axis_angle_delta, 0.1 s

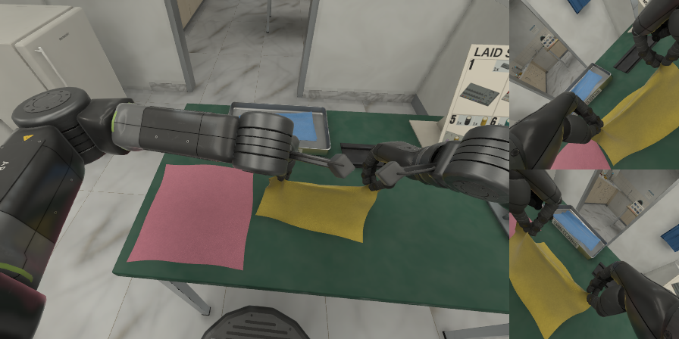R 398 -210 113, 3 0 -100, 97 22 3, 0, tips 16 41 123, 23 56 125, 7 55 125, -10 43 56, -22 42 51. L 404 -21 114, 3 0 -100, -97 22 -3, 0, tips 14 -42 124, 24 -46 124, 6 -50 125, -11 -43 56, -22 -42 51. Base. Head 6 49. Camera 93 6 517, 62 7 -78, 10 -100 -1

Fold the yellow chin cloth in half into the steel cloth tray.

right position: 0.4 0.0 1.3; rotation: -0.26 0.96 -0.05 0.5; thumb: 0.4 3.0 -1.6; index: -0.2 -1.6 -0.7; middle: -0.3 -1.5 -0.8; ring: -0.1 0.0 0.1; little: 0.1 -0.1 0.0
left position: 0.4 0.1 1.3; rotation: 0.01 1.00 0.00 0.5; thumb: 0.6 -3.4 -1.9; index: -0.6 1.5 -0.8; middle: -0.2 1.6 -1.0; ring: 0.0 0.0 0.0; little: 0.1 0.1 0.1
base: 0.0 0.0 0.0
head: 0.1 -0.1
